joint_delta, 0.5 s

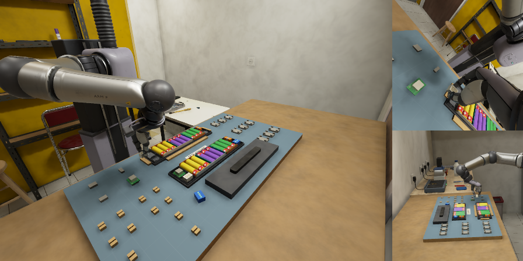R joints 101 60 70 90 -59 -106 -134, 404 -263 75, 0 -1 -100, -96 28 0, 3, tips 13 29 104, 14 51 105, 6 37 53, -9 35 47. Torso joints 755. Base. Camera 745 -580 350, -42 80 -44, 89 45 -4

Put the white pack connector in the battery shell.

R478449491510522557543497t501510497i501490497m500500500r500500500 B500500500
